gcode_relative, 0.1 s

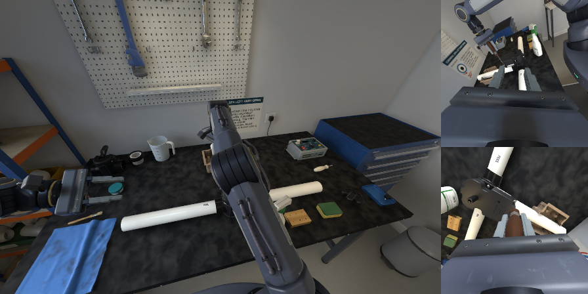R 600 -135 281, 1 0 -100, 83 56 1, 27. L 404 210 374, 14 -94 -30, -88 3 -48, 42. Base. Camera 56 -18 745, 78 -18 -60, -23 -97 0

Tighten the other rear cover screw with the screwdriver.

T1 G91 G1 X-0.1 Y0.7 Z-0.2 A0.0 B0.5 C-12.6 S0.0
